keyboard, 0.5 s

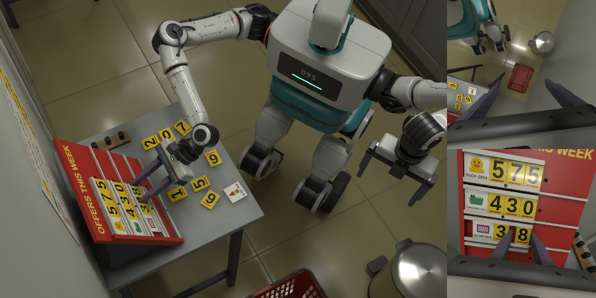R -211 1351 624, -73 57 -38, -46 0 89, 48. L 426 1153 554, 0 100 0, 83 0 -56, 128. Camera 1464, 2 87 49, 100 -2 0

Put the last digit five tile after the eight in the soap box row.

R> d36 r11 w17 i2 l4
